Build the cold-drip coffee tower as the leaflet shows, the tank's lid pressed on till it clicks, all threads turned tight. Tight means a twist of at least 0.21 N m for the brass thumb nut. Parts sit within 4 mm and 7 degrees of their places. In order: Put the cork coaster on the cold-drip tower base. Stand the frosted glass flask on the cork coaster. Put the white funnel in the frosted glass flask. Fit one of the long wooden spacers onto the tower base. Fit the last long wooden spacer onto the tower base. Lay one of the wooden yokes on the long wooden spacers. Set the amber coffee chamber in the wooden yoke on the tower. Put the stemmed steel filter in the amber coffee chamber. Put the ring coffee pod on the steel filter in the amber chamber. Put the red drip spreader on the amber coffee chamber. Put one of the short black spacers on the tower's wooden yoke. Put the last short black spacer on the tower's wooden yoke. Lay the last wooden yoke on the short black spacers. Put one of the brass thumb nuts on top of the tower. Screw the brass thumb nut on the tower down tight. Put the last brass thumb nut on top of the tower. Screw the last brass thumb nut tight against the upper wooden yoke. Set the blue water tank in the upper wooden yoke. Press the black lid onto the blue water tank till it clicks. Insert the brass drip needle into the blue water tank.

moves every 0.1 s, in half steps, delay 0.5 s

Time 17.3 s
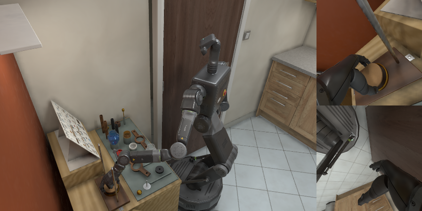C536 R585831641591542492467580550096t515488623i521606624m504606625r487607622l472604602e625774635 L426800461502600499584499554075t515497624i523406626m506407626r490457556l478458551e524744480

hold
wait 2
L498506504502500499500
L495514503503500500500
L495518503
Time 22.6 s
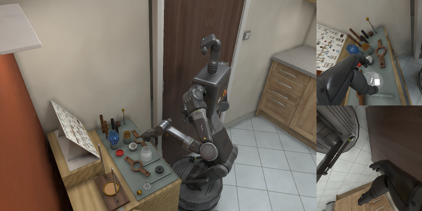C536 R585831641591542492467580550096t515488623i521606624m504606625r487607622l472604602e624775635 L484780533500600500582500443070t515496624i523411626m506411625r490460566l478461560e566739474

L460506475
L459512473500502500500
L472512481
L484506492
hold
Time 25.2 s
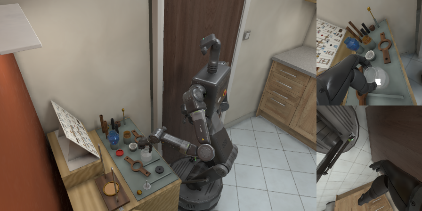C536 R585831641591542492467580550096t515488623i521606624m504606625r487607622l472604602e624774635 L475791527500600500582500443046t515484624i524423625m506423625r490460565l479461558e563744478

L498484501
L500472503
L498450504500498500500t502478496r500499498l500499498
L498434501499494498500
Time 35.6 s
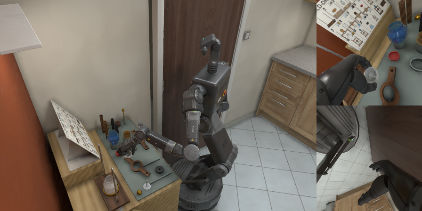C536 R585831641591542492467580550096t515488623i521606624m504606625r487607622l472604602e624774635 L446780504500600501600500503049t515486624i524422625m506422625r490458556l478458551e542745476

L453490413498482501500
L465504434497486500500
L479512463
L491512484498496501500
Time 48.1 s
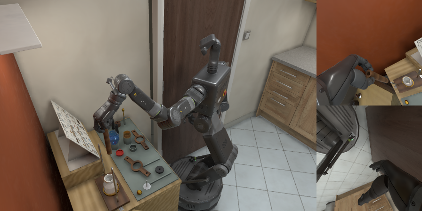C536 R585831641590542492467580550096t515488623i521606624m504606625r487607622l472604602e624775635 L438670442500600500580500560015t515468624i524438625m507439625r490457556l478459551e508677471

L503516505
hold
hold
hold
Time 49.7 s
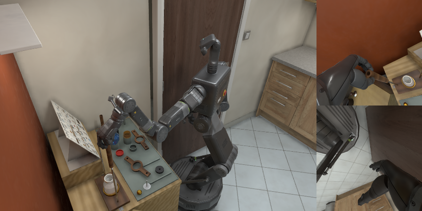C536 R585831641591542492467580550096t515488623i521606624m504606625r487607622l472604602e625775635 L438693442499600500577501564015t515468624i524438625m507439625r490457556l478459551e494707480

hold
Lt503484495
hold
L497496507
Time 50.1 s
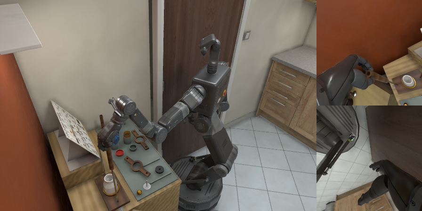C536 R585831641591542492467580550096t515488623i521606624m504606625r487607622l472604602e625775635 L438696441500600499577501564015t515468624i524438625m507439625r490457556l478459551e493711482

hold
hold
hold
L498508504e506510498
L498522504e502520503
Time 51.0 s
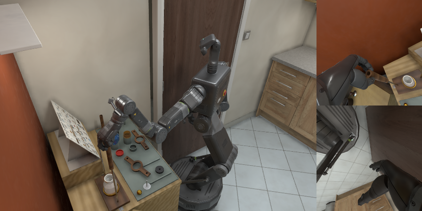C536 R585831641591542492467580550096t515488623i521606624m504606625r487607622l472604602e625775635 L438695442500600499577501564015t515468624i524438625m507439625r490457556l478459551e493711482

L501552502511500509500
L503558500519500516500
L504570499525500521500
L503580498530502525500t503486496i498510497m499505498
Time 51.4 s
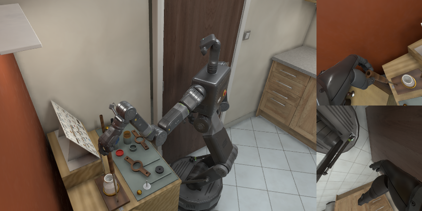C536 R585831641591542492467580550096t515488623i521606624m504606625r487607622l472604602e625775635 L438705442499600499577501564015t515468624i524438625m507439625r490457556l478459551e493718484

L503586498533502526500t503484495m499506498
L503586498533500526500t503483495i498511497
L503584500530500525500
L501580502529500524500
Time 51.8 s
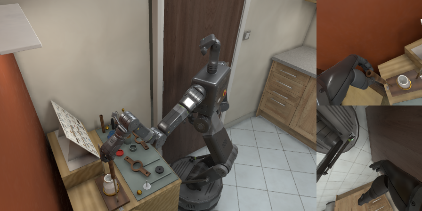C536 R585831641590542492467580550096t515488623i521606624m504606625r487607622l472604602e625775635 L438717441492599508576501564015t515468624i524438625m507439625r490457556l478459551e492727489

L500566503522500517500
L498554504513500511500t504484495i498510496
L498560504506500505500
L496574505t504485496m500505498
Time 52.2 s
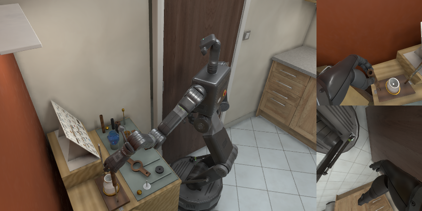C536 R585831641591542492467580550096t515488623i521606624m504606625r487607622l472604602e625775635 L439733441475592529577501564015t515468624i524438626m506439625r490457556l478459551e492736497

L497590507
L497596507t504484495m500506498
L497584507t504483495
L495562506
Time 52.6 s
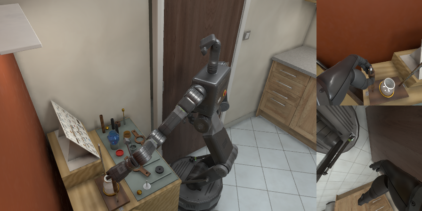C536 R585831641591542492467580550096t515488623i521606624m504606625r487607622l472604602e624775635 L439746441465585540576501565015t514469624i524438626m506439625r490457556l478459551e492741501

L495538506i497511497
L496526508
hold
L495504506500502500500
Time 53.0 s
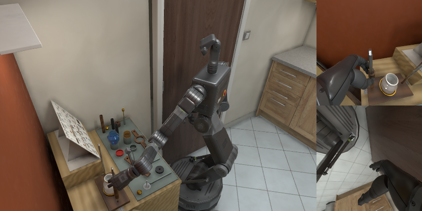C536 R585831641591542492467580550096t515488623i521606624m504606625r487607622l472604602e624775635 L439763441465584541576501565016t515469624i524438625m506439625r490457556l478459551e495747505

hold
hold
Lt504485496i499510497m500506498
Lt502492498i499505498m500503499
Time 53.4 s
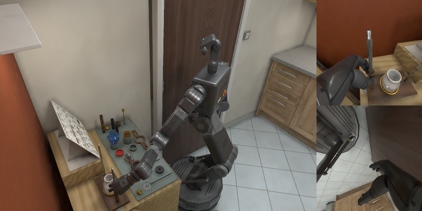C536 R585831641590542492467580550096t515488623i521606624m504606625r487607622l472604602e624775635 L439771441464584541576501565016t515469624i523438626m506438625r490457556l478459551e497750507

L496496505t500499500i499500500m500501500
L496494505t500501500i500499500m500499500
Lt500501500i500498500m500498500
L496488505t501502500i500498500m500497500
L498478504t501502500i500497500m500497500
L501468502t501508500i500492500m500491500r500501504l500500502
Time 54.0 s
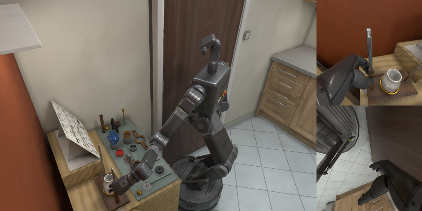C536 R585831641591542492467580550096t515488623i521606624m504606625r487607622l472604602e624775635 L439771441464584541577501564016t514469625i524438626m506439625r490457556l478459551e497750507

L507462495t501511500i500490500m500489500l500501503
L514462482t500508499i500492499r500502507l501502506
L528470467l500501504
L529472465i500499500m500499500r500499503
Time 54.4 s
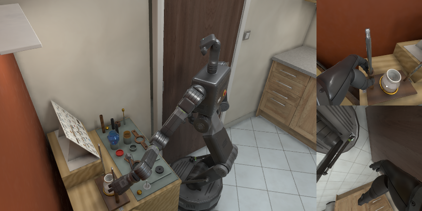C536 R585831641591542492467580550096t515488623i521606624m504606625r487607622l472604602e624775635 L438771441465584541577501564021t514471625i523435626m506436625r490457556l478459551e497750507

L521470478t500501500i500499500m500499500r500500502l500500502
L513468493499502498500r500500502
L513472508497504500500r500501502
L528480522496508501500l500500501
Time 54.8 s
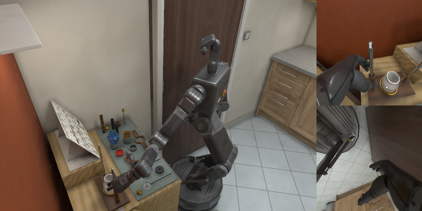C536 R585831641591542492467580550096t515488623i521606624m504606625r487607622l472604602e625775635 L440764440465584541577501564041t515481625i523426626m506425625r490459561l478460554e497748505

L550488536494514502500
L568492550493520500500l501500501
L577494563490526500500
L564496582488530501500
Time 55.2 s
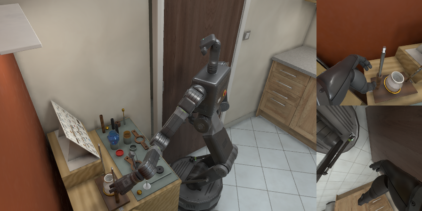C536 R585831641591542492467580550096t515488623i521606624m504606625r487607622l472604602e625775635 L444759434465584541577501564044t515482624i523424625m506424625r490459565l478460558e498745499

L536498602486534500500e523542545
L503500618486536500500e538550547
L477500622487536499500e554552538
L459502622488534501500e562548525
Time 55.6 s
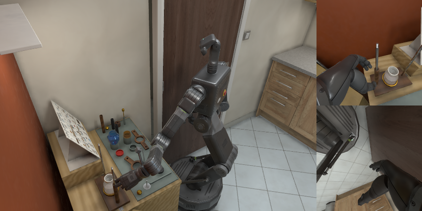C536 R585831641591542492467580550096t515488623i521606624m504606625r487607622l472604602e624775635 L453757440468586540582504557044t515483624i523424625m506424625r490459566l478460559e500749502

L446502620488532501500e561538513
L439502617488532501500e556526499
L435500615491530501500e550514484
L434502618491530501500e531506485
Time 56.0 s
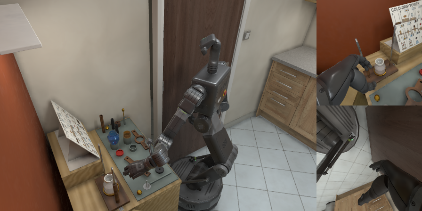C536 R585831641591542492467580550096t515488623i521606624m504606625r487607622l472604602e624774635 L461756458475589538592509539044t515483624i523424625m506424625r490459566l479460559e505758510

L434504618491528501500
L435502615490528503500
L433500616490528503500
L435500615490528503500
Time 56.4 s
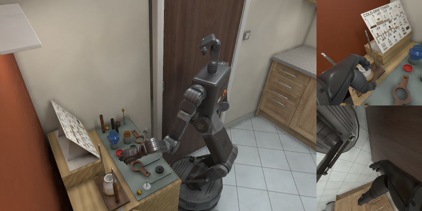C536 R585831641591542492467580550096t515488623i521606624m504606625r487607622l472604602e624774635 L452757480484593534598511517044t515483624i523424625m506424625r490459566l479460559e516766513

L435500615490528503500
L436500614488528501500
L436500614488530501500
L438500613490528503500e446478534
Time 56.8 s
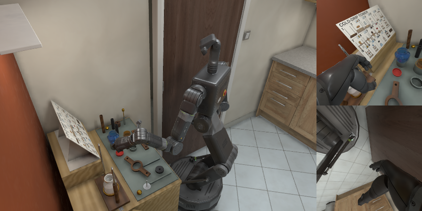C536 R585831641591542492467580550096t515488623i521606624m504606625r487607622l472604602e624774635 L440758501490595530599512497044t515483624i523424625m506424625r490459566l479460559e518766513

L436502614490528503500e443476541
L435500615488528504500
L436500614487528502500
L438500613488528501500
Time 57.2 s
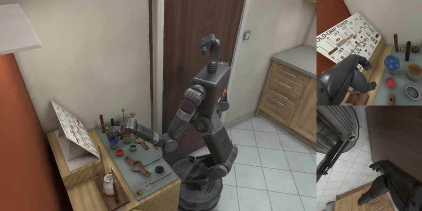C536 R585831641591542492467580550096t515488623i521606624m504606625r487607622l472604602e624774635 L428758523495597524597511477044t515483624i523424625m506424625r490459566l479460559e510764517

L438502613490528503500
L436502614490528503500
L436502614490528503500
L438502613490528503500
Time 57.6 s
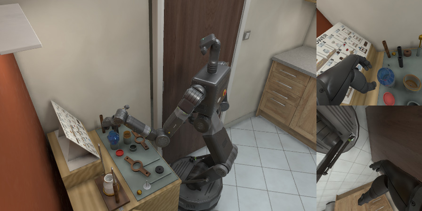C536 R585831641591542492467580550096t515488623i521606624m504606625r487607622l472604602e625774635 L416759544498598517590509458044t515483624i523424625m506424625r490459566l479460559e499759523

L442506608490528503500
L451508594490524503500
L461510572492518503500
L475510547497512502500
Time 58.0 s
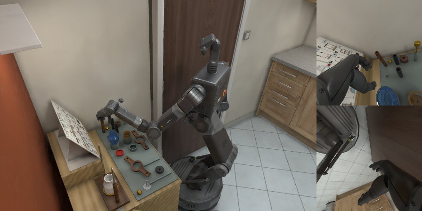C536 R585831641591542492467580550096t515488623i521606624m504606625r487607622l472604602e625774635 L403760565500600510580506441044t515483624i523424625m506424625r490459566l479460559e487750533

L489508523
L499504508
hold
hold
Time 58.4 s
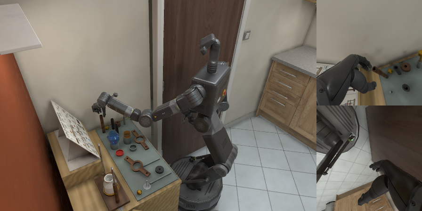C536 R584831641591542492468580550096t515488623i521606624m504606625r487607622l472604602e624774635 L392761585501600502568501427044t515483624i523424625m506424625r490459566l479460559e477736546

hold
hold
hold
L503498500
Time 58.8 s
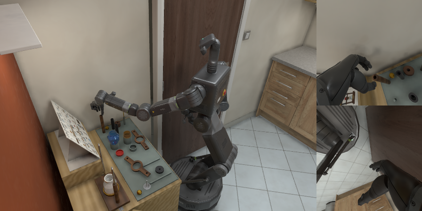C536 R584832641591542492468580550096t515488623i521606624m504606625r487607622l472604602e624774635 L388763591500600500564500423044t515483624i523424625m506424625r490459566l479460559e474730551

L504498499
hold
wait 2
L502506499t500497500i500503500m500503500
L502516499497502500500t500495500i500505500m500505500
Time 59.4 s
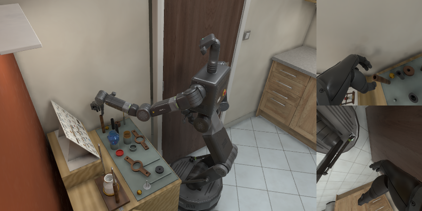C536 R584831641591542492468580550096t515488623i521606624m504606625r487607622l472604602e624774635 L388763591500600500564500423044t515483624i523424625m506424625r490459566l479460559e474731551

L502534499m500505500
L500544500i500501500m500502500
L503542500t501490498i500504499m500505498r500500498l500500499
L503528500t500497500i500504500m500504500r500501500l500501501
L503514500t500498500m500504500r500500501
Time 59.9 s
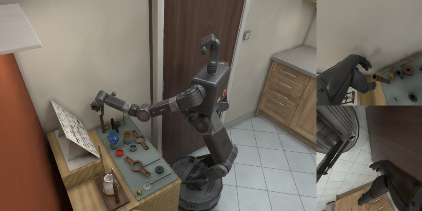C536 R584831641591542492468580550096t515488623i521606624m504606625r487607622l472604602e624774635 L389763591500600500564500423043t515482624i523424625m506424625r490459566l479460559e474731550

L501508502t499499501i500503501m500503501l500500501
Li500504500m500504500
L501498502t500497500i500505500m500505500
Lt500496500i500506500m500505500
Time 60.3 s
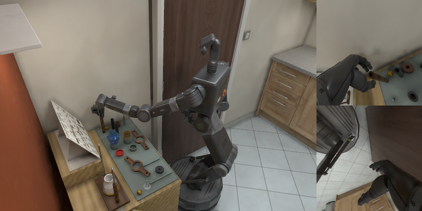C536 R584831641591542492468580550096t515488623i521606624m504606625r487607622l472604602e624774635 L389771591501600499563499423032t515476624i523429625m506429625r490459565l479460559e475733550

Lt500496500i500505500m500505500
Lt500501500i500505500m501500500
Lt501493498i500503499m500503498r500500499
Lt502480494i499508497m500508496r500500497l500500497
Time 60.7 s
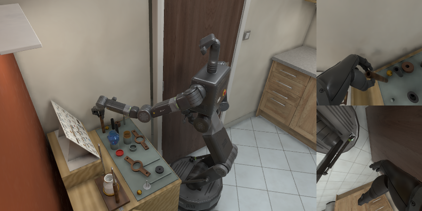C536 R584831641591542492468580550096t515488623i521606624m504606625r487607622l472604602e624774635 L389774591500600499563499423024t515473624i523434626m506434625r490460566l479461560e475733550

Lt503473490i498510495m499512494l501500497
L503496500t502481494i498508497m499509496r500500497
L503492500i498509497m499510496r500500497l501499497
L503482500r500500497
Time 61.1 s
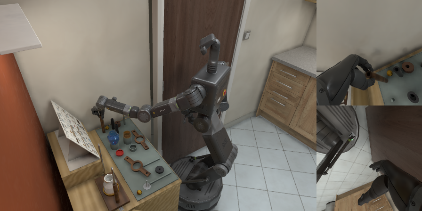C536 R584831641591542492468580550096t515488623i521606624m504606625r487607622l472604602e624774635 L389773591500600499563499423019t515472625i524439626m506438626r490460566l479461560e475733550

L501470502r500500497l500500498
L501450502r500500497l500500498
L501436502
L504434495500496500500t501482494r500499497l500499498
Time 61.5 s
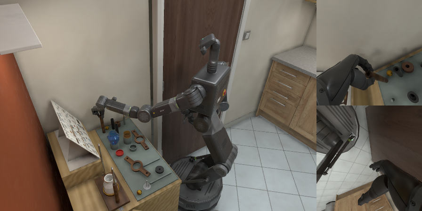C536 R584831641591542492468580550096t515488623i521606624m504606625r487607622l472604602e624774635 L389774591500600499563499423015t515469624i523440625m506438625r490460563l479461557e475733550

L506442484500492500500
L511448460500484500500
L515444438500478500500r499499499l500499499
L520438417500472500500e510524459
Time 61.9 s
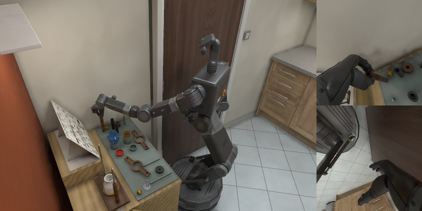C536 R584831641591542492468580550096t515488623i521606624m504606625r487607622l472604602e624774635 L389769591500600499563499423015t515469624i523440625m505439625r490460560l479460554e475732550

L523432405500468500500t501480493i499510497m500511496r499499499l500499499e509520457
L524428399500464500500
L524426399500464500500
L524428399499466498500
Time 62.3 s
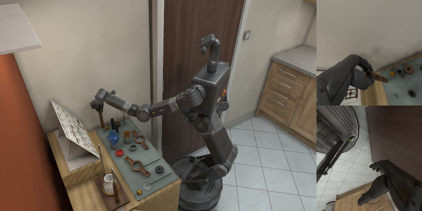C536 R584832641591542492468580550096t515488623i521606624m504606625r487607622l472604602e624774635 L389757587500600499567499426015t515469624i523440625m505439625r490459557l479459552e474732548

L524428399499466498500
L524428399499466498500t501482494i498509497m500510496r500499500
L522426401500466500500
L522426401500466500500
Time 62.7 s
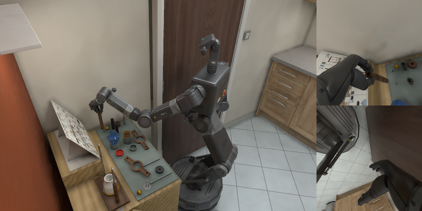C536 R584831641591542492468580550096t515488623i521606624m504606625r487607622l472604602e624775635 L393745569500600500581500442015t515469624i524440625m506439625r490458556l478458551e476736539

L521426399500464500500t501483495i498508497m500509496
L522428401499464498500t501484495
L522426401499466498500
L524428402499466498500
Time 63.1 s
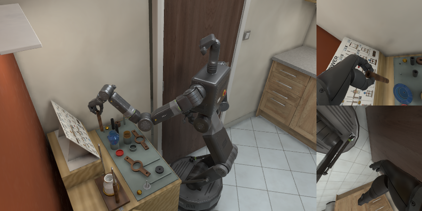C536 R584831641591542492468580550096t515488623i521606624m504606625r487607622l472604602e625775635 L398732550500600500593500463015t515469624i524440625m506439625r490458556l478458551e476734530

L522428401500466500500
L522428401500466500500
L522428401498466501500
L522428401497466500500e508440445
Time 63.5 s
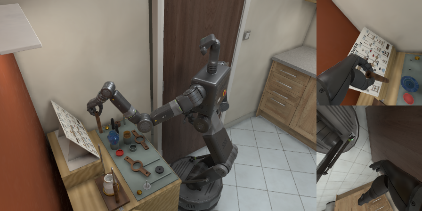C536 R585831641591542492468580550096t515488623i521606624m504606625r487607622l472604602e625775635 L402718530500600500599500486015t515469624i523440625m506439625r490457556l478458551e475728522

L522430403498466501500e515436435
L521436412500468500500e519438440
L518448426500472500500
L513474446500480500500
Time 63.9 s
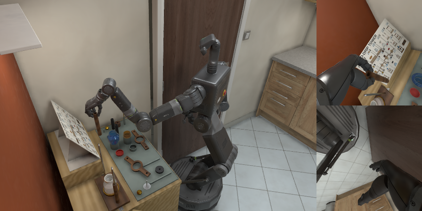C536 R585831641591542492468580550096t515488623i521606624m504606625r487607622l472604602e625775635 L406704510500600501600500509015t515470624i523440625m507439625r490457556l478458551e474719513

L508500467498486501500
L502512486498492501500t502483495
L499510496
L498504501500498500500
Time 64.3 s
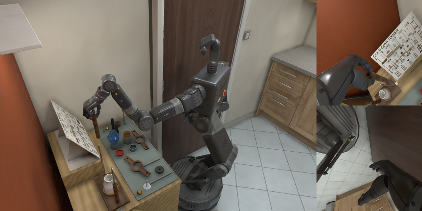C536 R585831641591542492467580550096t515488623i521606624m504606625r487607622l472604602e625774635 L411691491500600500595500531015t515470624i523440625m507439625r490457556l478458551e476706502

hold
hold
L501498504
hold
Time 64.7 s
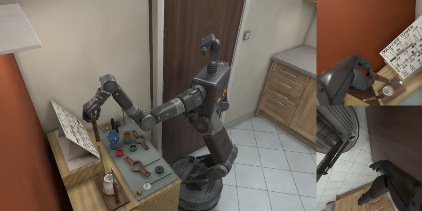C536 R585831641591542492467580550096t515488623i521606624m504606625r487607622l472604602e625774635 L413689482500600500591500541015t515470624i523440625m507439625r490457556l478458551e478704498

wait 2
L499498506
hold
L499498506
hold
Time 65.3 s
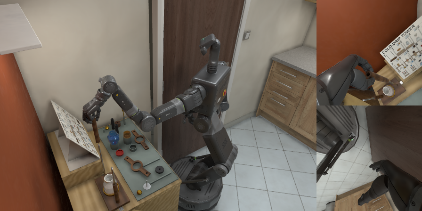C536 R585831641591542492467580550096t515488623i521606624m504606625r487607622l472604602e625774635 L413690482500600500591500542015t515470624i523440625m507439625r490457556l478458551e478705498

hold
Li499507498m499509496
L500500503499500498500
L500506503497500500500
L500512503496500498500
L500520503496500498500
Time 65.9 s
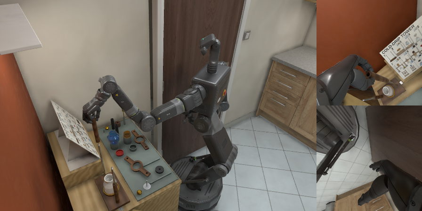C536 R585831641591542492467580550096t515488623i521606624m504606625r487607622l472604602e625774635 L412690482500600500591500542015t515470624i523440625m507439625r490457556l478458551e478705498

L498520501
L500518503
L500510503
hold
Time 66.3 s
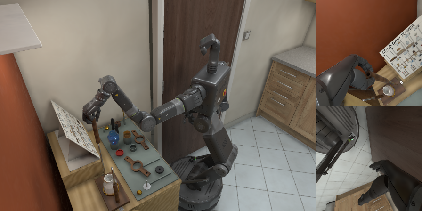C536 R585831641591542492467580550096t515488623i521606624m504606625r487607622l472604602e625774635 L412691482500600499591500542015t515469624i524440625m506439625r490457556l478458551e478705498

hold
L501498504
hold
L500500503
